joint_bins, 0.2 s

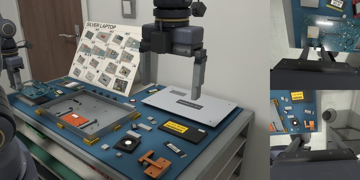R joints 15 1 -4 98 -19 75 -15, 359 -398 244, 0 0 -100, 0 -100 0, 110. L joints -4 14 -23 123 -22 40 -2, 342 314 77, 0 0 -100, 0 -100 0, 40. Torso joints 529. Base. Camera -39 -652 431, 70 61 -39, 65 -76 -2

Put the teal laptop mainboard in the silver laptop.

128 128 128 128 128 128 128 255 105 138 137 127 127 131 161 75 128 128 128 128
